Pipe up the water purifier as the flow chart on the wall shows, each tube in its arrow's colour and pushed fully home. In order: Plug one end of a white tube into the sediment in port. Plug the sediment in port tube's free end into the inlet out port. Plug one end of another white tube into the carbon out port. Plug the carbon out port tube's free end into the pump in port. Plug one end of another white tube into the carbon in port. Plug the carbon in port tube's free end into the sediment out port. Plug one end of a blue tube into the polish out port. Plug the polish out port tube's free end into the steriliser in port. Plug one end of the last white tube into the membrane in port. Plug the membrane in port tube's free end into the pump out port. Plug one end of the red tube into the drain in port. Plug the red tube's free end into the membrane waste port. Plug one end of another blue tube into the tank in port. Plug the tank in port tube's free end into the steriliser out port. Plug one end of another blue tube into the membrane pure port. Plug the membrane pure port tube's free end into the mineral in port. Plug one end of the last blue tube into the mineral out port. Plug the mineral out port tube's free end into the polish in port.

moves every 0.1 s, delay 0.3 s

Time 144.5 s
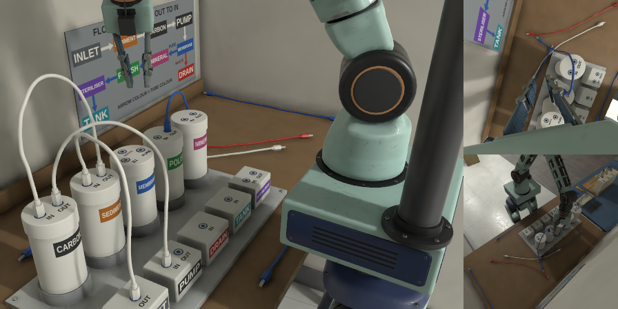C529 R449587498497597523599500512026e511482430

R501497531493476496500
R501498530494477496500
R500499525494479497500
R499498519495483497500
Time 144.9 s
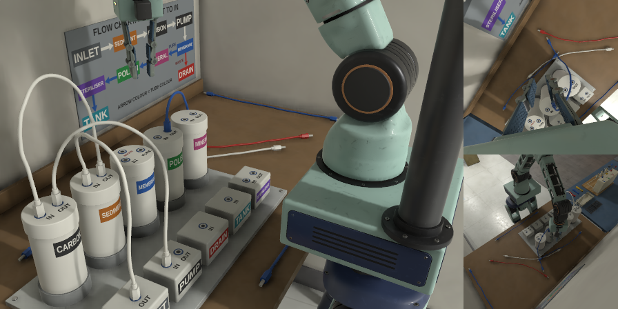C529 R450585511496599509589500546026e511487443

R499498514497487497500
R499499506
R500499501500498500500
hold
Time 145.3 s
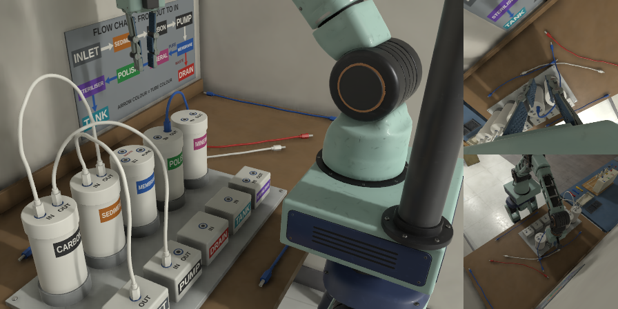C529 R450584520499600501574500567026e507495457

R500500500
B499501500
B495507500
B489515500
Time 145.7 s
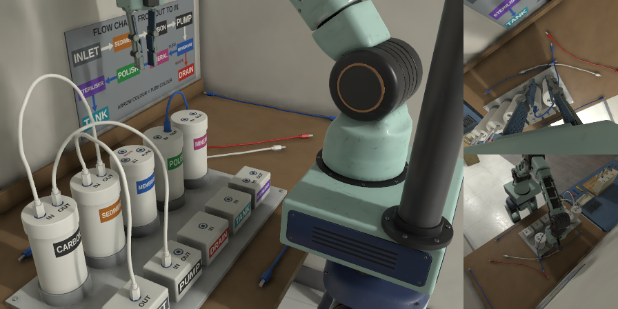C529 R450584522500600500570500572026e507497459

B483523500
B479528500
B478530499
B479528499
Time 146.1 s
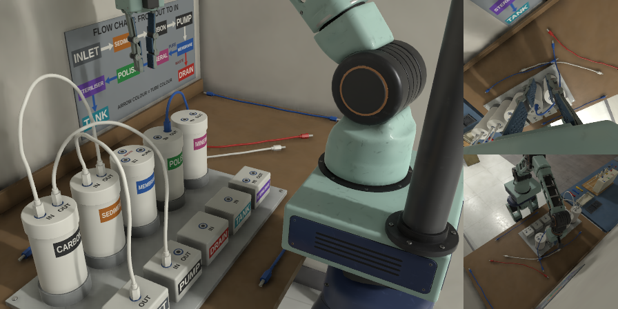C529 R450584517500600499570500572026e507497455

B483522500
B489515500
B495506500
hold
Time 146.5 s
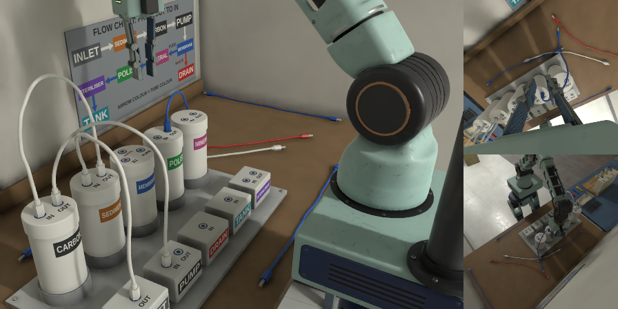C529 R452584501500600500570500572026e509497440

hold
hold
hold
hold
